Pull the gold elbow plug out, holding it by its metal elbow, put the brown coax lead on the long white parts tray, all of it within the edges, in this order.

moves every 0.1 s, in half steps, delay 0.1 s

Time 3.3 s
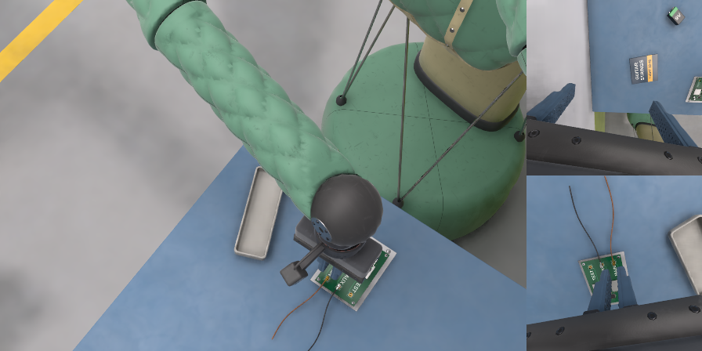C565 R529790350500600500418500558010e459730455 L597734285500600500431500573110e567655406

R499530501
R500518503
R500508503
R500500503
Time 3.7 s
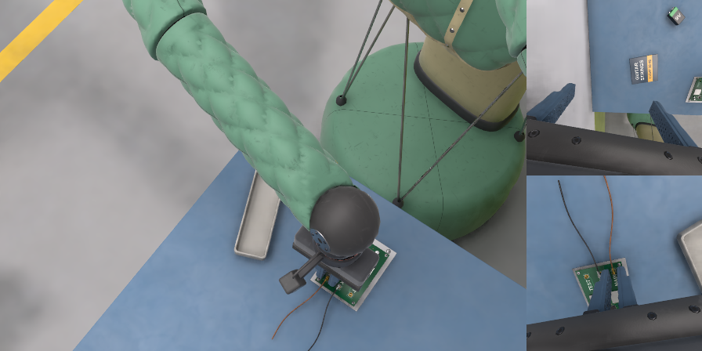C565 R529795350500600501419499558010e459732454 L597734285500600500431500573110e567655406

hold
hold
R500496503497500500489
hold
R500496503500500500500
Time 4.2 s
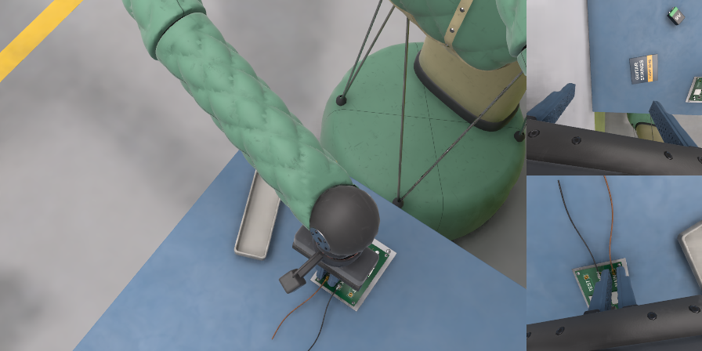C565 R529795350500600499419500558003e458732455 L597734285500600500431500573110e567655406

hold
R500496503
R500494503
R500490503
R500486503e504496496
R500480503
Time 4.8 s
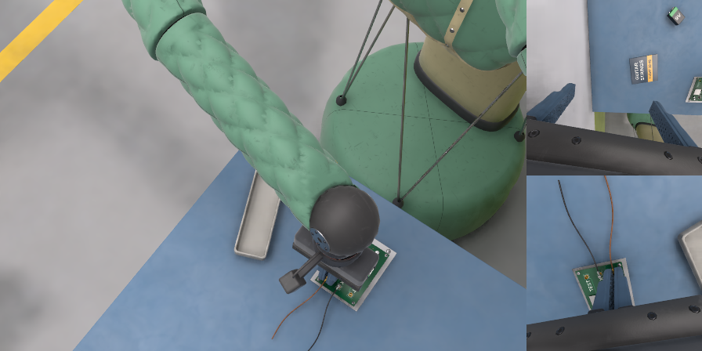C565 R529795350500600500419500558003e459731455 L597734284500600500431500573110e567655406

R500476503
R500478503 L500496503
R500486503
hold
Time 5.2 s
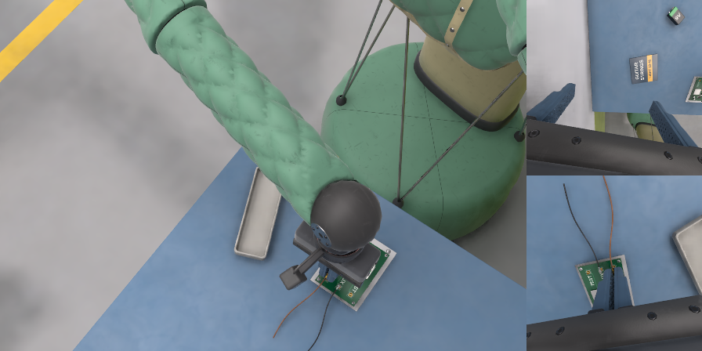C565 R529791350500600500419500558003e459729455 L597734285500600500431500573110e567655406

R500496503
hold
hold
R500494503
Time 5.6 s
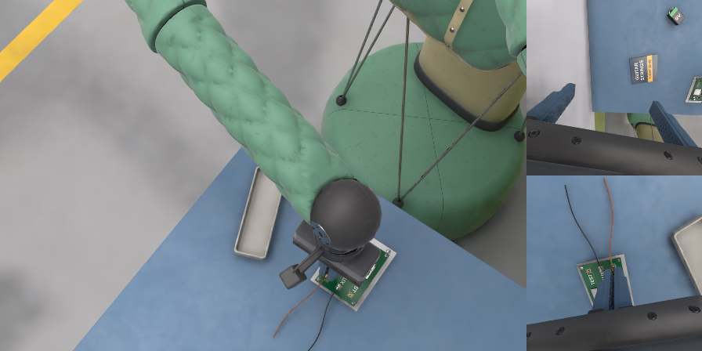C565 R529791350500600500419500558003e459729455 L597734285500600500431500573110e567655406

R500476503
R499456507
R487450530500490500500
R472458558500480500500
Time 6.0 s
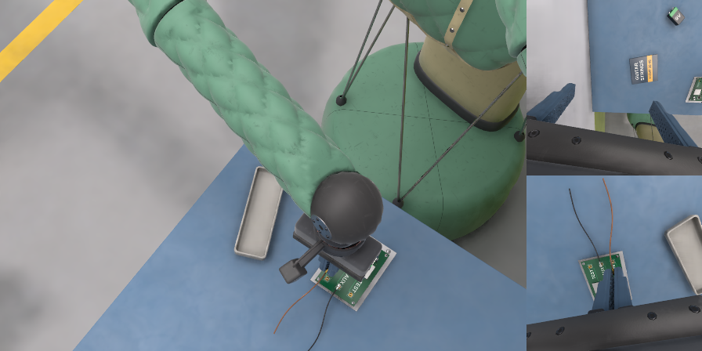C565 R527784352499600500417500556003e458726458 L597734284500600500431500573110e567655406

R459472579500474500500
R454488587500470500500
R452498591501468499500e447514577
R454498590501470499500
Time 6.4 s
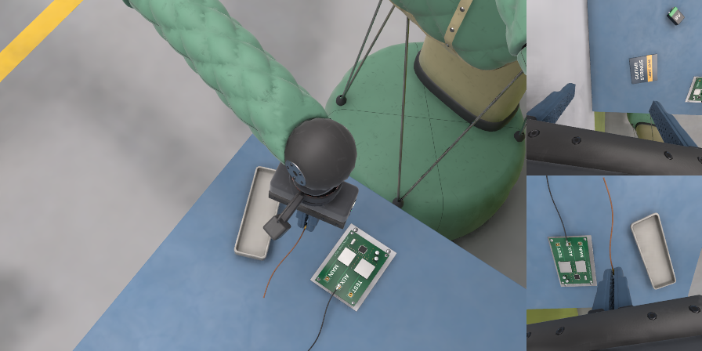C565 R518781370500600499407500537003e446726474 L597734285500600500431500573110e567655406

R454496590501470501500
R458498586501470501500
R465498573503476500500
R472498555501482499500
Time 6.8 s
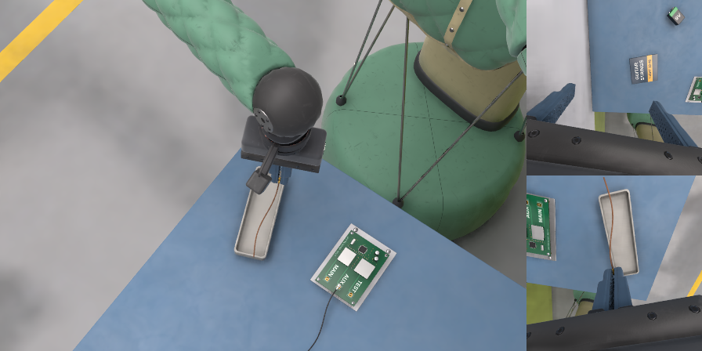C565 R509781387500600499401500516003e437728491 L597734285500600500431500573110e567655406

R486498528500490500500e488508525
hold
hold
hold
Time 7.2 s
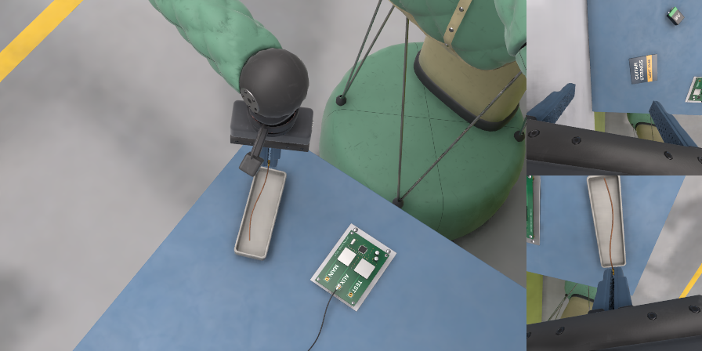C565 R507781391500600500401500512003e436728495 L596734285500600500431500573110e567656406

hold
hold
R503514503
R503530503500502500500
R501542501
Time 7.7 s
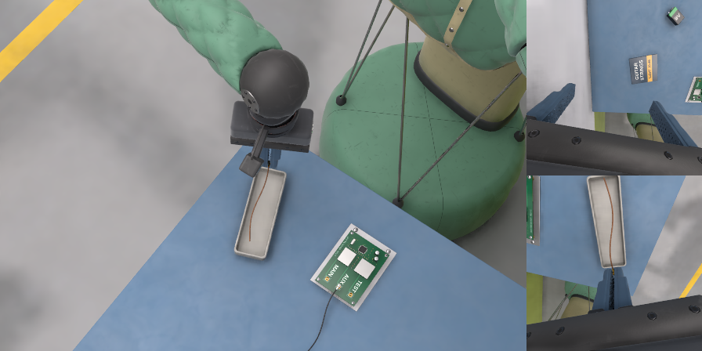C565 R507783391500600500401500512003e436730494 L597734285500600500431500573110e567656406

R500544500
R501542501
R501536501
R500528503e497520497
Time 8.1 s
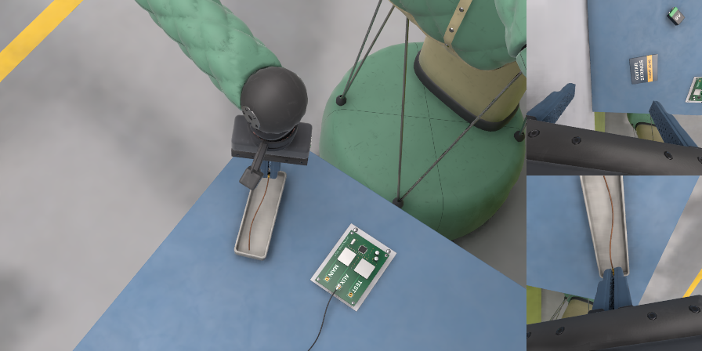C565 R507792390500600500401500513003e435734493 L597734285500600500431500573110e567656406

R500520503e499516496
Re499508499
R503500503
hold
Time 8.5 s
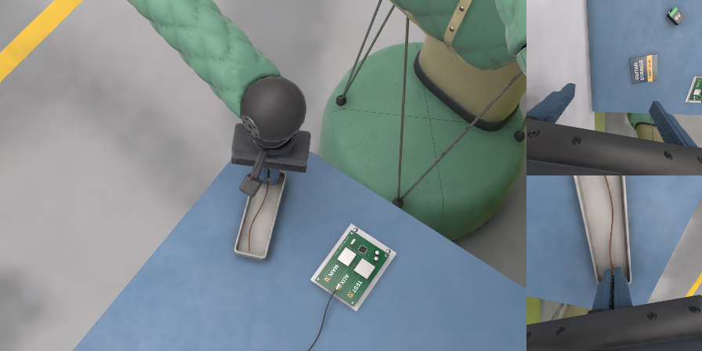C565 R507797391500600500401500513003e435736493 L597734285500600500431500573110e567655406

R501498501
hold
hold
R501498501500500500511
hold
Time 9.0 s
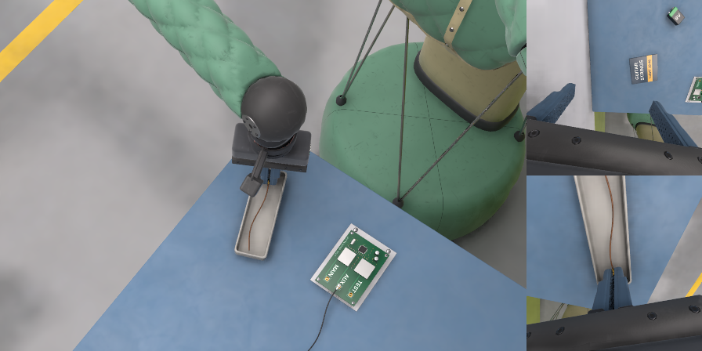C565 R507797391500600500401500513006e435736493 L597734285500600500431500573110e567655406

hold
hold
R500488503
R500472503
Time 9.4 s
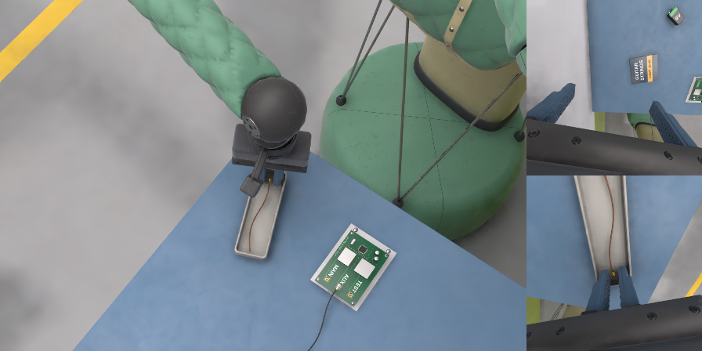C565 R507796391500600500401500513014e435736493 L597734285500600500431500573110e567655406

R500452503
R501434501
R501426501
R501422501
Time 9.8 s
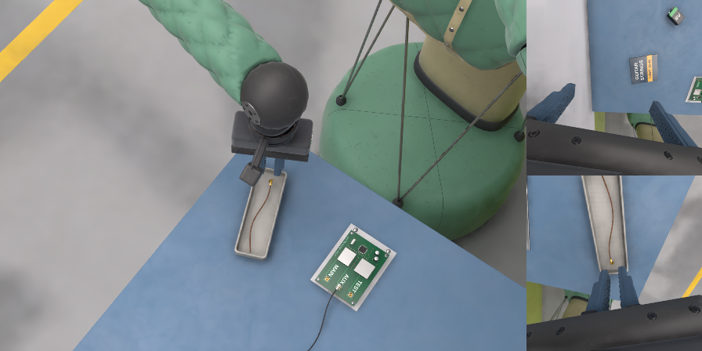C565 R507784391500600500401500513014e436730494 L597734285500600500431500573110e567655406

R500430503e506470503
R500442503
R501464501
R501484501
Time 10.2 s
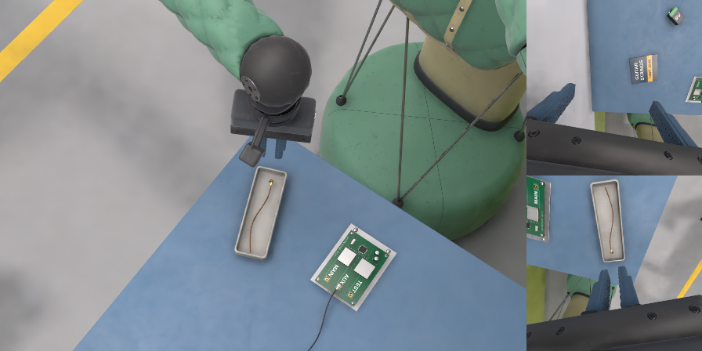C565 R507772391500600500401500513014e437724495 L597734285500600500431500573110e567655406

hold
hold
hold
hold
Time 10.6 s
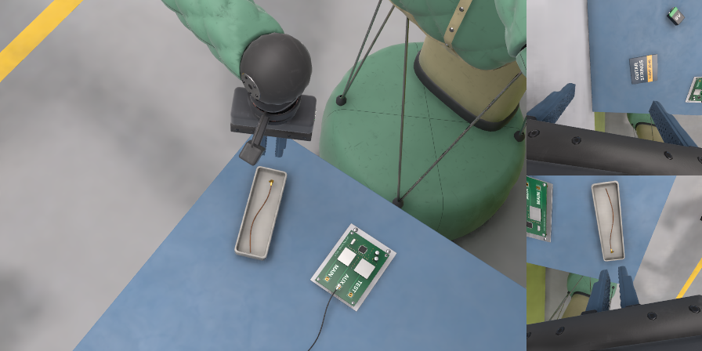C565 R507772390500600500401500513014e437723495 L597734285500600500431500573110e567655406

hold
hold
hold
hold
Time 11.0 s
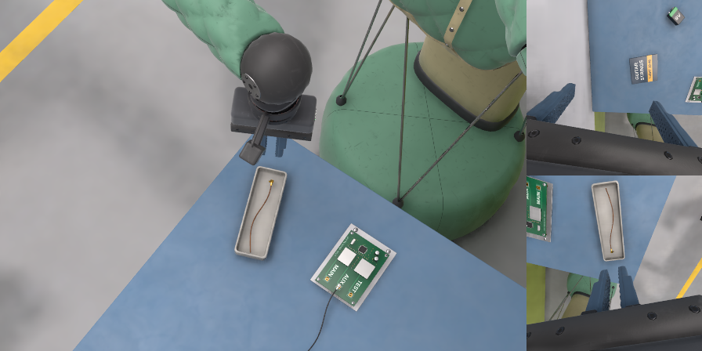C565 R507772391500600500401500513014e437723495 L597734285500600500431500573110e567655406

hold
hold
hold
hold
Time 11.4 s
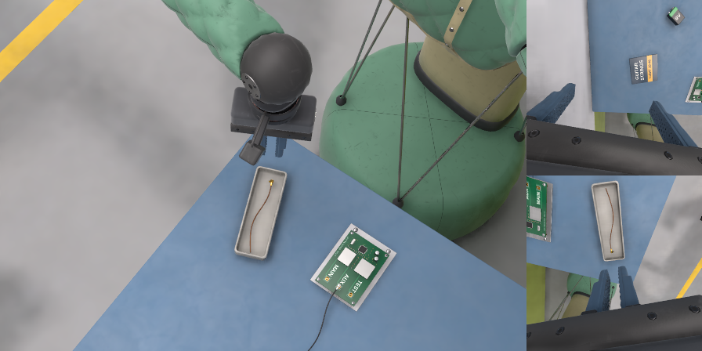C565 R507772391500600500401500513014e437723495 L597734285500600500431500573110e567655406

done
